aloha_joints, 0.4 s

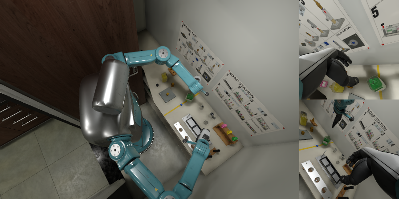R joints -66 121 56 109 89 -35 12, 482 -235 1164, 2 2 -100, 78 62 3, 44, tips 15 18 124, 24 76 125, 6 76 125. L joints 90 8 -107 65 62 -93 122, 571 138 1096, 2 3 -100, -48 -88 -3, 50, tips 15 -14 124, 24 -79 126, 6 -79 125. Torso joints 482. Base. Camera 172 -300 2169, 4 34 -94, 98 -18 -2
[1.569, 0.138, -1.874, 1.137, 1.084, -1.630, 2.134, 0.52, 0.015, -0.014, 0.124, 0.024, -0.079, 0.126, 0.006, -0.079, 0.125, -1.145, 2.108, 0.976, 1.905, 1.557, -0.605, 0.202, 0.46, 0.015, 0.018, 0.124, 0.024, 0.076, 0.125, 0.006, 0.076, 0.125, 0.482, 0.000, 0.000, 0.000]

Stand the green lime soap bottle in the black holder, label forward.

[1.571, 0.142, -1.874, 1.149, 1.083, -1.632, 2.142, 0.52, 0.015, -0.014, 0.124, 0.024, -0.079, 0.126, 0.006, -0.080, 0.125, -1.142, 2.105, 0.975, 1.910, 1.555, -0.607, 0.204, 0.46, 0.015, 0.017, 0.124, 0.024, 0.076, 0.126, 0.006, 0.076, 0.125, 0.482, 0.035, 0.018, -0.119]
